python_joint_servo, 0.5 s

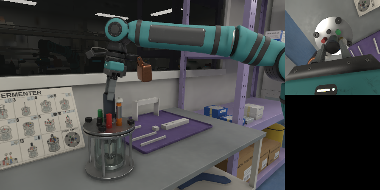R joints -41 14 71 5 87 148, 627 510 1079, 5 16 -99, 95 -31 0, 41. Base. Camera 18 842 1212, 77 -61 -19, -62 -78 2
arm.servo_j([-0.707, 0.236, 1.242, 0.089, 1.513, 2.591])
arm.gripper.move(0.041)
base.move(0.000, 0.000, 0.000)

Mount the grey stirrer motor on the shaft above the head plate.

arm.servo_j([-0.706, 0.236, 1.232, 0.090, 1.516, 2.590])
arm.gripper.move(0.056)
